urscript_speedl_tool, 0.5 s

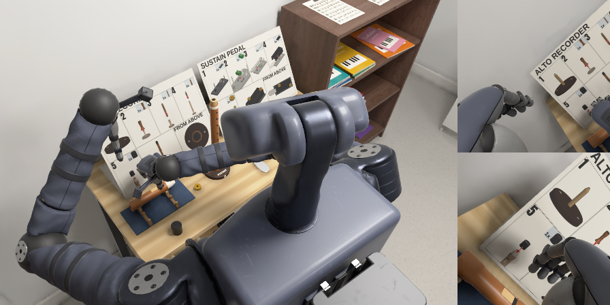R -245 967 752, 1 98 20, -73 -12 67, 52, tips 15 13 124, 21 80 126, 4 80 125, -13 81 121, -28 83 109. L -293 677 648, 0 100 0, 55 0 -83, 96, tips 15 12 123, 21 -106 124, 4 -106 125, -13 -107 122, -28 -104 102. Camera 1813, 0 74 67, 100 0 0

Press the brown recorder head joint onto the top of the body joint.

speedl(in_tool([0.054, 0.020, 0.016, 0.24, 0.26, 0.23]), a=5) # right
rq_move(118) # right
set_thumb([0.000, 0.000, 0.000]) # right
set_index([0.000, 0.000, 0.000]) # right
set_middle([0.000, 0.000, 0.000]) # right
set_ring([0.000, 0.000, 0.000]) # right
set_little([0.000, 0.000, 0.000]) # right
speedl(in_tool([0.000, 0.000, 0.000, 0.00, 0.00, 0.00]), a=5) # left
rq_move(0) # left
set_thumb([0.000, 0.000, 0.000]) # left
set_index([0.000, 0.000, 0.000]) # left
set_middle([0.000, 0.000, 0.000]) # left
set_ring([0.000, 0.000, 0.000]) # left
set_little([0.000, 0.000, 0.000]) # left
